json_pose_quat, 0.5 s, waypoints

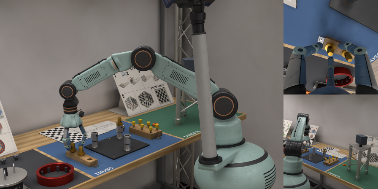R 499 371 56, -1 -1 -100, -98 21 0, 48, tips 0 -32 147, 28 16 147, -28 16 146. Base. Camera -768 1410 698, 62 -74 -25, -77 -64 -1
{"arm": {"position": [0.499, 0.371, 0.056], "rotation": [0.005, 0.630, -0.777, 0.001], "gripper": 0.048, "thumb": [0.000, -0.032, 0.147], "index": [0.028, 0.016, 0.147], "middle": [-0.028, 0.016, 0.146]}, "base": [0.000, 0.000, 0.000]}

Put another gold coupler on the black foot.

{"arm": {"position": [0.499, 0.371, 0.038], "rotation": [0.004, 0.630, -0.777, 0.001], "gripper": 0.029, "thumb": [0.000, -0.022, 0.147], "index": [0.019, 0.011, 0.146], "middle": [-0.019, 0.011, 0.146]}}
